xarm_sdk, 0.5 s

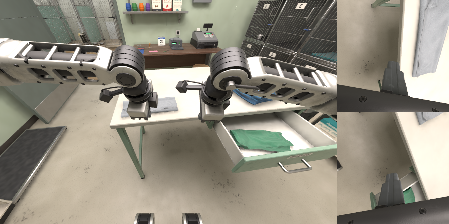R 405 -120 960, 34 -3 -94, 94 -8 34, 0. L 416 73 961, 34 -3 -94, 94 -9 34, 0. Base. Head 0 43. Camera 123 -1 1244, 73 0 -68, 0 -100 0
right.set_servo_cartesian([405.1, -120.3, 960.4, 160.0, -0.1, 85.1])
right.set_gripper_position(0)
left.set_servo_cartesian([416.0, 72.7, 961.1, 160.0, -0.3, 84.9])
left.set_gripper_position(0)
base.move(0.0, 0.0, 0.0)
head.move(-0.1, 42.9)

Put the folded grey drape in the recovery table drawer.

right.set_servo_cartesian([404.8, -120.2, 960.7, 159.9, -0.1, 85.1])
left.set_servo_cartesian([415.4, 73.5, 961.4, 160.0, -0.3, 84.9])
base.move(-4.8, -0.1, 11.5)
head.move(0.0, 42.8)
